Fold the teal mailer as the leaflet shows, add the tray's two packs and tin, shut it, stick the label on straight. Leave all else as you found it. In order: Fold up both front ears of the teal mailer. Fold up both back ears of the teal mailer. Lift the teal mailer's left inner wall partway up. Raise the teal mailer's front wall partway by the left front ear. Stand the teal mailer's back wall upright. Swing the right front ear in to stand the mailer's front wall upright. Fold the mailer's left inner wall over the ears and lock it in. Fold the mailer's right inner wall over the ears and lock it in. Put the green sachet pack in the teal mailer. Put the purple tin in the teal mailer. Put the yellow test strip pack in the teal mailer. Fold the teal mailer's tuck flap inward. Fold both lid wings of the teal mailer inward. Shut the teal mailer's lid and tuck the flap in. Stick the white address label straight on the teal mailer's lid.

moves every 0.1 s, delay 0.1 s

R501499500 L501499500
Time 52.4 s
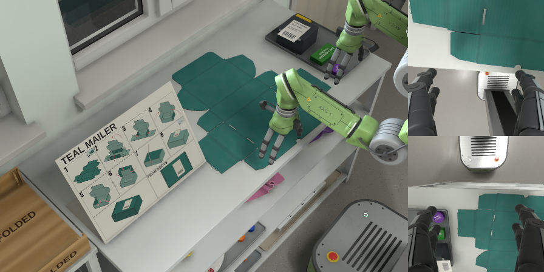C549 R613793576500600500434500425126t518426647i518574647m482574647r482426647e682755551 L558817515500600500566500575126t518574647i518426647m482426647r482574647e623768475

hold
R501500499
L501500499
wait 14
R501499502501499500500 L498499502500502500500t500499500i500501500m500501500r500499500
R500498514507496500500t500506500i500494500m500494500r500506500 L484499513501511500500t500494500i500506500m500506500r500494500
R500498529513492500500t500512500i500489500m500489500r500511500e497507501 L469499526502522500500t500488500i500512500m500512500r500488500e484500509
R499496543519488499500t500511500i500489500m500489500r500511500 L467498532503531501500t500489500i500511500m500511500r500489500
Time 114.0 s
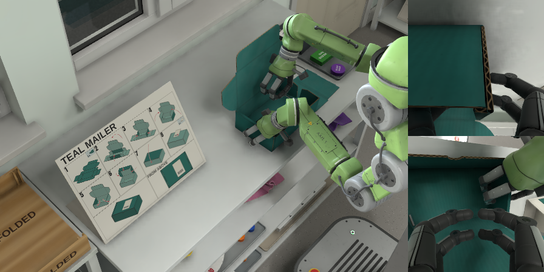C549 R559813566476594475434465433010t519487631i518513631m482512631r482487630e643760544 L541831541460582540429500429036t519526631i518474631m482475631r482526630e606785451

R540499534504500495500t500498500i500503500m500503500r500497500 L502465501489500489500
R540504535504500496500t500494500i500507500m500507500r500493500e513506505 L506469506487500487500
R538509534503500497500t500492501i500508500m500508500r500492500 L510478513486500487500t500499500i500501500m500501500r500499500
R537515534 L516488522486500486500
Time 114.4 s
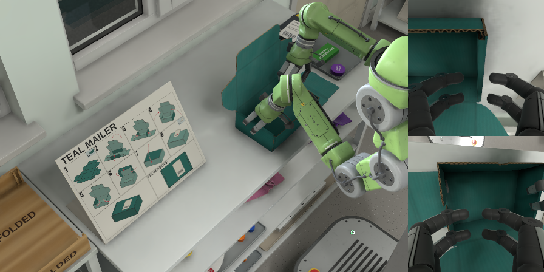C549 R576814581481596480432472432022t519481631i518519631m482519631r482481630e649761546 L543818543474593527429501429037t519527631i518474631m482474631r482526630e597780465

R536520533t500497500i500504500 L521499527486500486500t500498500
R534523531 L521508528487500487500t500497499i500504499m500504499r500496499
R532526528 L519518524488500488500t499500500i500501500m500501500r500499500
R528532525 L514532514492500491500
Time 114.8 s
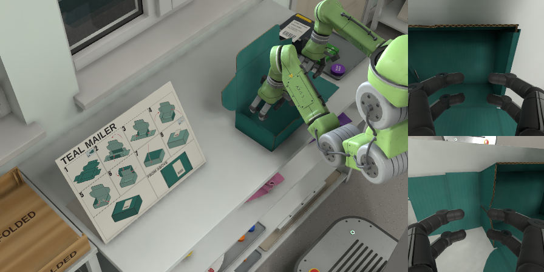C549 R591823595482596480432473432032t519476631i518524631m482524631r482475630e653765549 L552819554493600507429500429032t519524630i518476630m482476630r482524630e589772484

R521533519e502507505 L508542506496500495500t500501500e495510512
R511520509e501508504 L503543501e498509504
L501538499500500499500
L500529498
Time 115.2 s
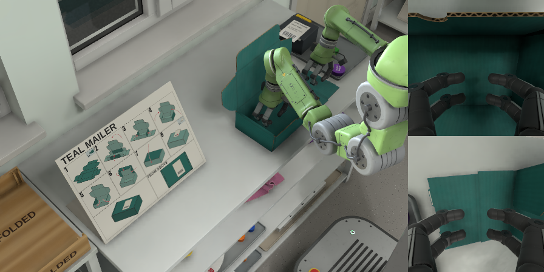C549 R599834602482596480432473432032t519476631i518524631m482525631r482475630e655769551 L555837557500600499430500429033t519525630i518476630m482476630r482524630e588775487

L498519497
L492510493r500501501
L486509488t500500501
L482509485t500501502i500500502
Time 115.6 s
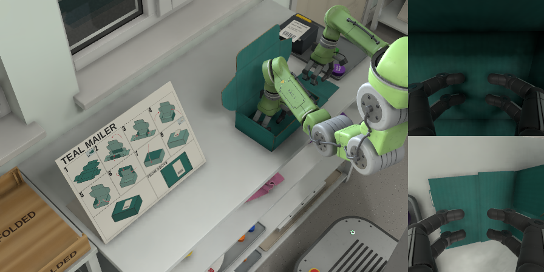C549 R599833602482596480432473432032t519476631i518524631m482525631r482475630e655769551 L553842556500600501429501429032t519523629i518475629m482475629r482522629e587776486

R498500500 L481510483m500500502r500503502
L482510482
L484510482t499503503r500504503
L484510483t499504503i500499503m500499503r500505503
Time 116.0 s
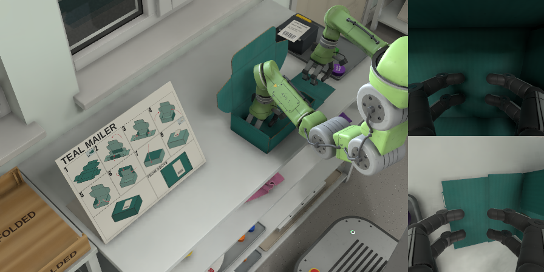C549 R599833602482596480432473432032t519476631i518524631m482525631r482475630e654769551 L546842551500600501429501429030t519522629i518476629m482476629r482522629e585776485

L486510484t500505504
L491511488t500505504m500498503r500506504
Lr500507504
Lt500506504i500498504e502509496
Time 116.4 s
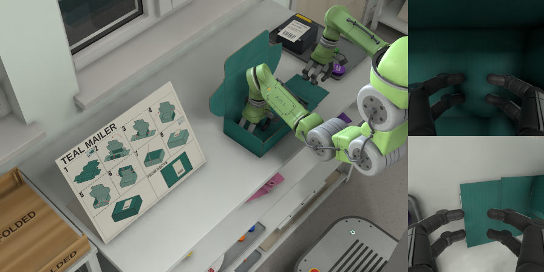C549 R599833602482596480432473432032t519476631i518524631m482525631r482475630e654769551 L541842548500600501429501429030t518522630i518476630m482477630r482522630e584776484

Lm500497503
Lt500507504r500507504
Li500497504r500508504
Lt500507504m500496503
Lt500507504
R498499499 Lt500508504r500509504
Li500496504
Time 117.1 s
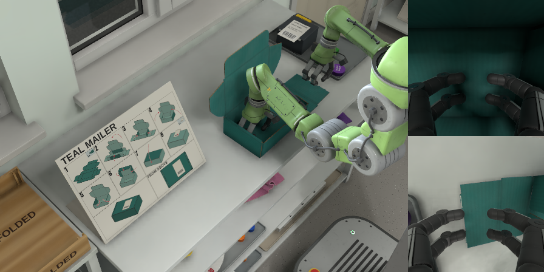C549 R599833602482596480432473432032t519476631i518524631m482525631r482475630e654769551 L541842548500600501429501429031t518523630i518477630m482477630r482523630e584777484

Lm500495503
R499500499
Lt500508504i500495504r500509504
R499506500 Lm500494503
R499514501500499500500 Lr500510504
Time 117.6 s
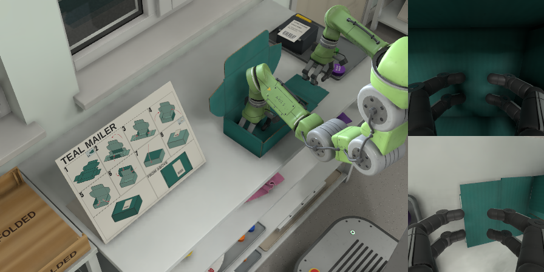C549 R599834602482596480432473432032t519476631i518524631m482525631r482475630e654769551 L541841548500600501429500429031t518524630i518477630m482477631r482523630e584777484

R499519502501498500500 Lt500509504
R498520503501498500500 Li500494504
R497514500 L499512493m500494503
R496505497 Lm500493503
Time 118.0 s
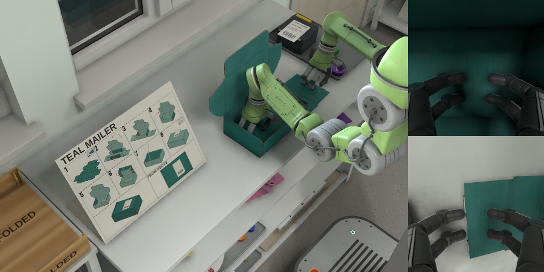C549 R599841603483597481434474430031t519477630i518524631m482525631r482476630e653771553 L541841548500600501429500429032t518524631i518477630m482476631r482524630e584777484

R494505493t500499501 Li500493504r500510504
R493504492499500500500t500499501r500500501
R495502493 Li500493503r500509503
R496498494 Lm500496502
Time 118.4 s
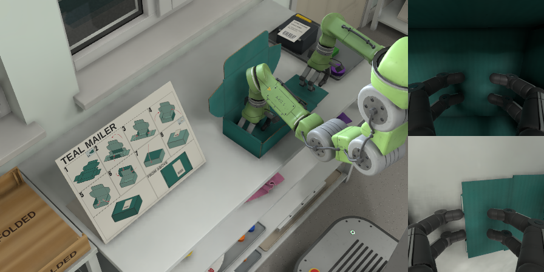C549 R597841602483597481434475429035t519473631i518524631m482525631r482476631e653771552 L541841548499600501429500429037t518528631i518475631m482474631r482528631e584777484

R497492495t500502501 Lt500504502i500495502r500506502
R496486495t500504500 Lt500497499i500502499m500503499r500498499
R493481493t500506498 Lt500493498i500507497m500508497r500492497
R490479490 Lt500490497i500512495m500513495r500487495
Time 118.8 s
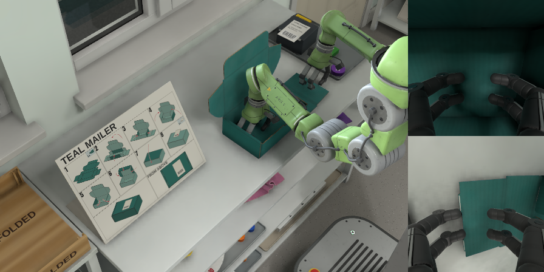C549 R596835600483597481434474430037t519471633i518524631m482525631r482475631e653769551 L541842548499600500429500429031t518525629i518478629m482477629r482526629e584777484

R488478486t500509497 Lt500490497i500513495m500513495r500486495
R486480484 Lt500494500i500507498m500507498r500492498
R495490494t500509497 Lt500499503i500499502m500500502r500498502
R508502509t500509498 Lt500504505i500494504m500494504r500504504
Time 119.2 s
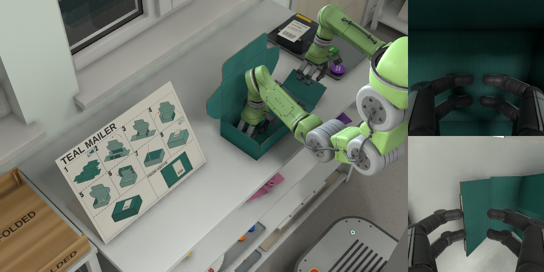C549 R593828597483597481434475429032t519476630i518524631m482525631r482476631e653766550 L541843547500600500429500429011t518516625i518489625m482488625r482513625e584777484

R516514516t500506498 Lt500506505i500492505m500492505r500506505
R515521515t500498501 Li500492504m500492504r500507504
R509526508t500495502 Lt500506504i500492504m500493504r500507504
R503527502 Lt500506504i500492504m500493504r500507504
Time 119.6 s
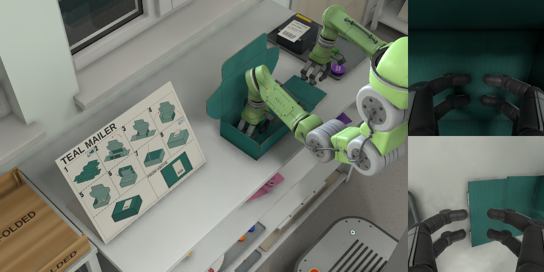C549 R598836603483596480434473430030t519478630i518524631m482525631r482476631e654769553 L541843548500600500430500429017t518517626i518484626m482484627r482516627e584777484

R500519499 Lr500507504
R499507499t500499500 L501508496m500494503
Lt500505503i500494503m500494503
Lt500505503r500506503
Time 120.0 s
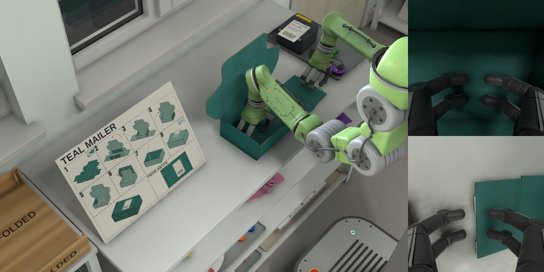C549 R598841603483597481434474430031t519477630i518524631m482525631r482476630e653771553 L541842548500600501430500429021t518519627i518482627m482482627r482518627e584777484

Rt500498500r500499500
R498503497 L503511499m500495503
R495504495t500498501 L505513501
R493504494 L505514502
R493505493 Lt500503503
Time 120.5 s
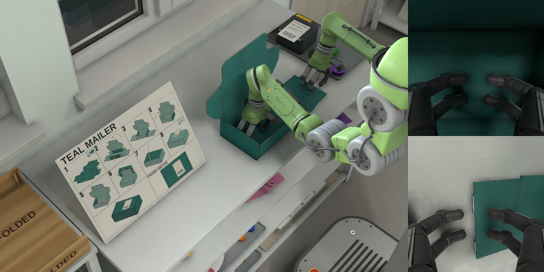C549 R597841602483597481434475430034t519474630i518524631m482525631r482476630e653771552 L541842548499600501430500429024t518522627i518482627m482482627r482521627e584777484

R493505494
R494505494
R494505494t499501501
R494505493
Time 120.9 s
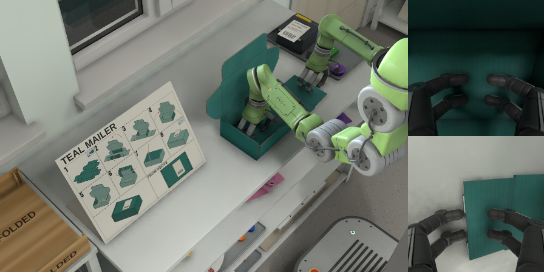C549 R595841600483597482434475429034t519474630i518524631m482525631r482475630e652771552 L541842548499600500430499429025t518523627i518482627m482482627r482521627e584777484

R494502494
R495498495t500503501
R495493495i500498499m500498499r500502499
R494487495t501507498i500495498m500495498r500507498
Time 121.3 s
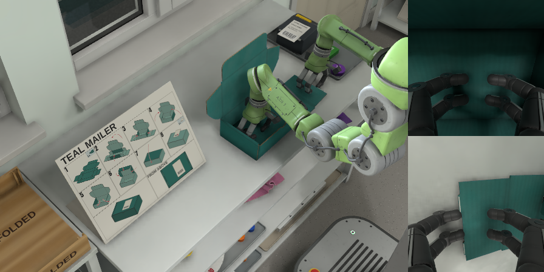C549 R594840599483597481434475429037t518471632i518524631m482525631r482473631e652770551 L542842548499600500430499429026t518523627i518482627m482482627r482522628e584777484

R492483492t501509496i500492497m500492497r500510496
R489480489t500510496i500493497m500493497r500511496
R486481485t500506499i500499500m500499500r500506499
R484483483
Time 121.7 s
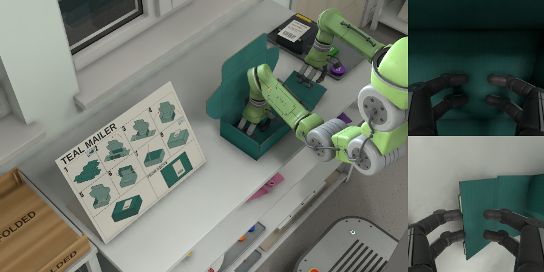C549 R592831597483597481434475429026t518474629i518517628m482517628r482477628e652767550 L542842548499600500430499429026t518524627i518482627m482482627r482522628e584777484

R493494492r500502501
R507506508t500502500i500502501m500502501r500500502
R514517516i500503501m500503501r500499502
R513523516t500502500i500500501m500500501r500502501
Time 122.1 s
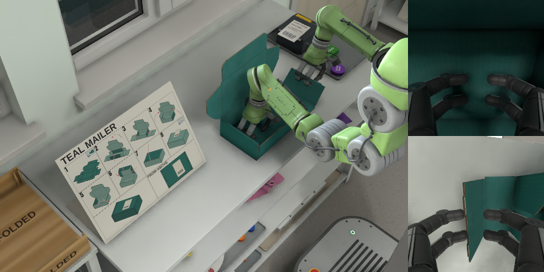C549 R592829597483597481434474430026t518477630i518519629m482519629r482478629e652767551 L541842548499600500430500429026t518523627i518481627m482481627r482522628e584777484

R508527510t500501500i500503501m500503501r500499501
R502527504t500499501i500504501m500504501r500497501
R499520500r500497501
R499509500
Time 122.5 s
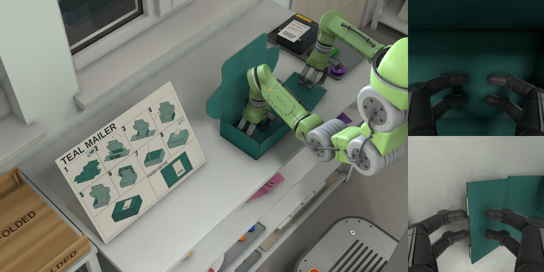C549 R596840600483596480434474430029t518477630i518523630m482523630r482477630e652771552 L542842548499600500430499429026t518523627i518481627m482481627r482522628e584777484

Rt500499500
hold
R499502500
R493502493t500498500
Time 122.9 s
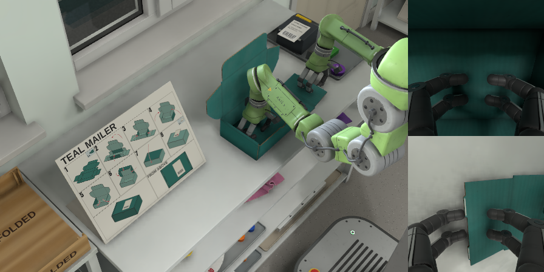C549 R595841600483597481434474430031t518477630i518524630m482524630r482476630e653771552 L542842548499600500430499429026t518523627i518481627m482481627r482522628e584777484

R485501485t500498501
R483494482r500499500
R485485485
R486476488t500501500
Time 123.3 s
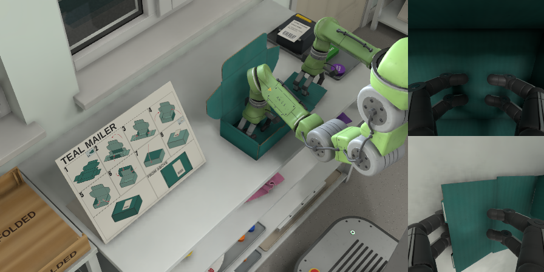C549 R590837593483597481434474430033t518475631i518524630m482524630r482475631e652770549 L542842548499600500430499429026t518523627i518481627m482481627r482522628e584777484

R487471489
R485468487r500501500
R483466484
R479467480
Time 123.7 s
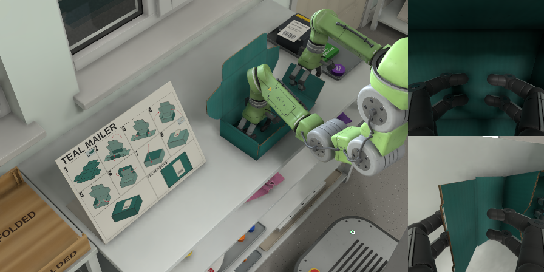C549 R584823587482597481434474430033t518475631i518524630m482524630r482475631e650765547 L542842548499600500430499429026t518523627i518481627m482481627r482522628e584777484

R475471477t500502499r500502500
R472475474497500502500
R471480472493500505500
R471486471490500508500
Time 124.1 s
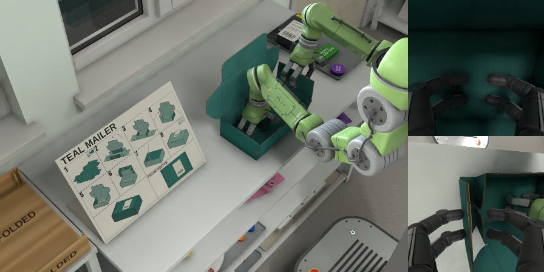C549 R572812575479595477434469431032t518476631i518524630m482524630r482476631e647760545 L542842548499600500430500429026t518523627i518481627m482481627r482522628e584777484

R470492471489500510500e496504498 Le501502499
R472498472489500510500r500500499
R475503474490500509500t500499500
R486501488497500503500
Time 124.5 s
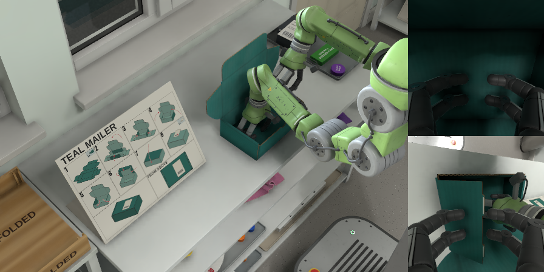C549 R560810562466587463440450437031t518476630i518524630m482524630r482475630e645762544 L542842548499600500430499429026t518523627i518481627m482481627r482522628e584777484

R501497504506500494500
R512493515512500489500
R517493519513500487500t500500501r500500501
R522491525509500490500
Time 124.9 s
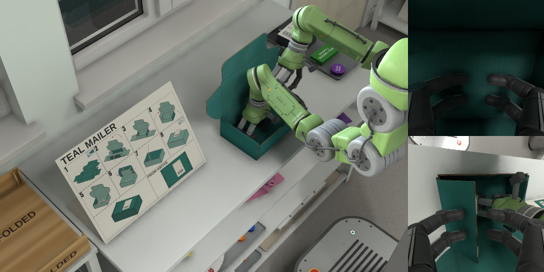C549 R564807567478595476435468432032t518475630i518524630m482524630r482476630e643758544 L542842548499600500430500429026t518523627i518481627m482481627r482522628e584777484

R528489533505500495500
R532489538503500498500t500501500
R532489537503500500500t500502500i500499500m500499500r500501500
R532498537504501501500t500502499i500497499m500497499r500503499
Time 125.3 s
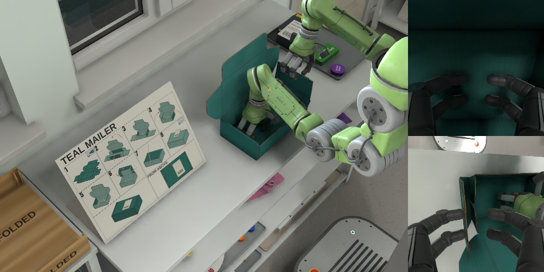C549 R578802581481597482434474430031t518476631i518524630m482524630r482476631e648756546 L542842548499600500430499429026t518523627i518481627m482481627r482522628e584777484

R532510538505501502500t500504498i500494498m500494498r500506498
R531517539505501503500t500505498i500492497m500492497r500508497
R530518538505502503500t500499501i500501501m500501501r500499501
R529525534503502504500t500498501i500503502m500503502r500497502
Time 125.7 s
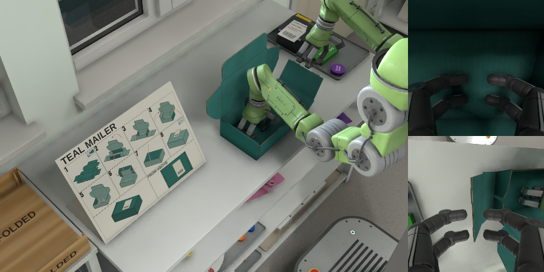C549 R592807598476597489433476430021t518480629i518518629m482518629r482482629e655761547 L542842548499600500430500429026t518523627i518481627m482481627r482522628e584777484

R525533529500501505500t500498501
R516527520
R506512509500500501500
hold
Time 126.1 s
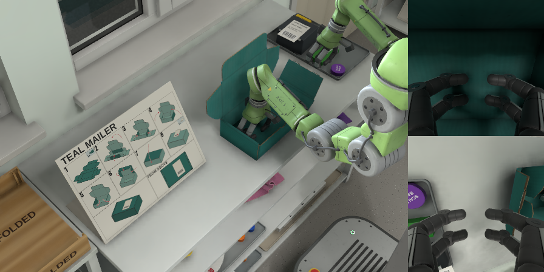C549 R599817606471595489434472430027t518478631i518521631m482522630r482478631e658765549 L542842548499600500430499429026t518523627i518481627m482481627r482522628e584777484

hold
hold
hold
hold
R498502502
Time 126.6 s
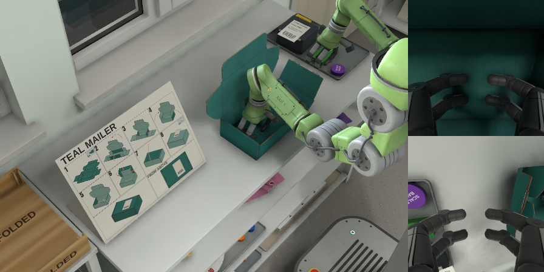C549 R599817606472595489434472430027t518478631i518521631m482522630r482478631e658765549 L542842548499600500430499429026t518523627i518481627m482481627r482522628e584777484

hold
R499501502
hold
hold
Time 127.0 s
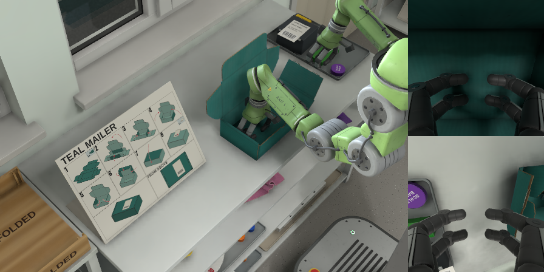C549 R599817606472595489434472430027t518478631i518521631m482522630r482478631e658766549 L542842548499600500430499429026t518523627i518481627m482481627r482522628e584777484

R494515495499500501500t500499500i500501500m500501500r500499500
R488526489497500502500t500498500i500502500m500502500r500498500
R482517483495500504500t500497500i500504500m500504500r500496500
R478502480493500506500t500498500i500502500m500502500r500498500
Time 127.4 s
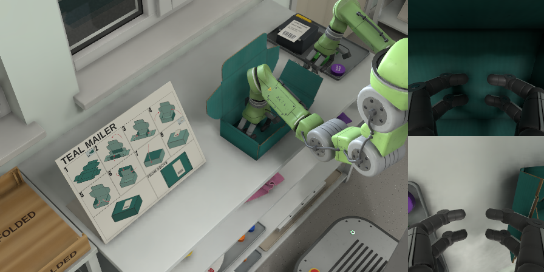C549 R595823602468594485435467431031t518476630i518523631m482523631r482476631e658768548 L542842548499600500430499429026t518523627i518481627m482481627r482522628e584777484

R478495478492500508500t500495500i500506500m500505500r500495500
R481493481492501508500t500498500i500503500m500502500r500498500
R483494484491500508500t500494501i500507500m500506500r500494500
R484496485491500508500t500499500i500501500m500501500r500499500
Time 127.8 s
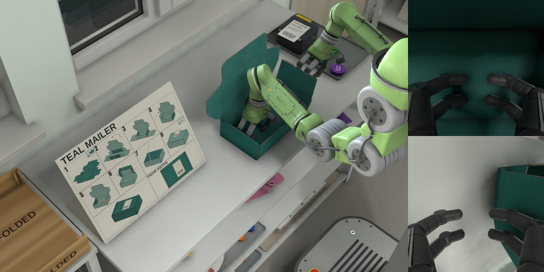C549 R586820592458587474440452436040t518472631i518528631m482528631r482472631e657768547 L542842548499600500430500429026t518523627i518481627m482481627r482522628e584777484

R484498485491500508500t500495501i500506502m500506502r500494502
R484499485491500508500t500499500i500502500m500501500r500499500
R484500485491500508500t500495503i500508505m500506504r500494504
R484501484492500508500t500496504i500508505
